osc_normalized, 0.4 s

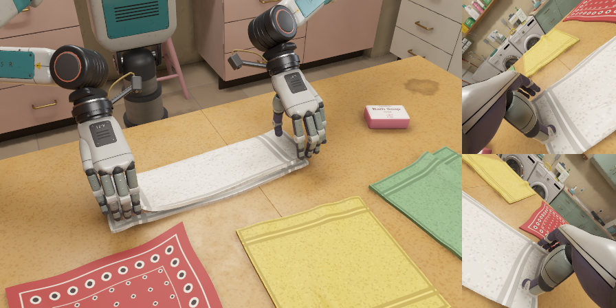R 626 -186 38, 6 0 -100, 100 2 6, 75, tips 15 3 122, 21 92 122, 4 92 123, -13 93 120, -28 93 103. L 617 148 36, 7 0 -100, -100 -2 -7, 75, tips 15 -3 122, 21 -92 122, 4 -93 123, -13 -93 119, -28 -93 103. Camera 1211 -256 568, -71 33 -62, 42 91 -1

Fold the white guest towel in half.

[0.416, -0.011, 0.091, 0.001, 0.029, 0.065, -0.61, 0.000, 0.000, 0.000, 0.000, 0.000, 0.000, 0.000, 0.000, 0.000, 0.000, 0.000, 0.000, 0.000, 0.000, 0.000, 0.425, -0.002, 0.093, 0.001, 0.033, -0.026, -0.60, 0.000, 0.000, 0.000, 0.000, 0.000, 0.000, 0.000, 0.000, 0.000, 0.000, 0.000, 0.000, 0.000, 0.000, 0.000]
